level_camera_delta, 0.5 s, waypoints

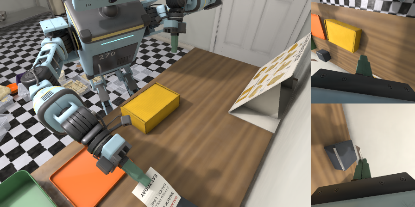R -44 455 213, 75 42 -51, 35 -91 -22, 0. L 69 442 819, -5 89 -45, 63 37 68, 0. Base. Camera 642, -3 69 73, 100 4 0

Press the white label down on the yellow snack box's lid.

R497490695513508516501 L487504421523475538500 B500500500
